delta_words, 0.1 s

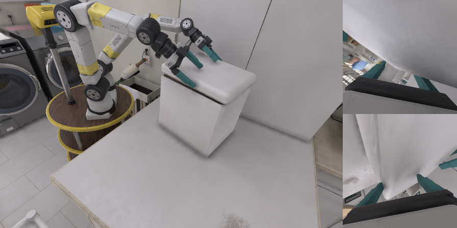R 134 314 686, 80 60 -3, 31 -36 88, 110. L 273 312 883, 63 43 -65, 53 38 76, 92. Camera 710, 5 62 78, 100 -8 0

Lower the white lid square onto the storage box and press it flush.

R right 7 down 7 away 18 tipaway 2 ccw 2 tipright 1 L left 11 down 7 near 19 tipnear 2 cw 2 tipleft 2 close 7
